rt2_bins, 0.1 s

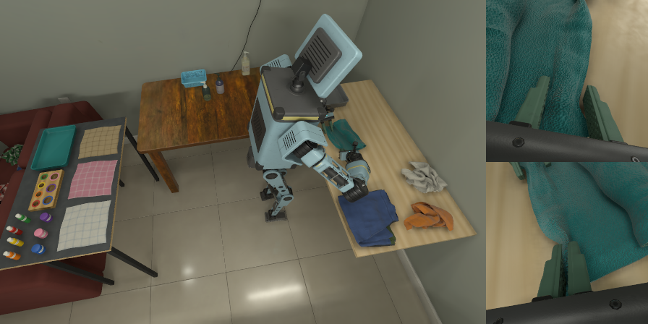R 406 -38 827, 4 80 -60, 100 -5 1, 5. L 377 144 818, 14 -79 -59, -99 -17 -1, 39. Base. Camera -337 -923 2207, 5 55 -83, 99 -15 -4

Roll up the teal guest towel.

0 128 128 128 128 128 128 255 128 128 128 128 128 128 183 128 128 128
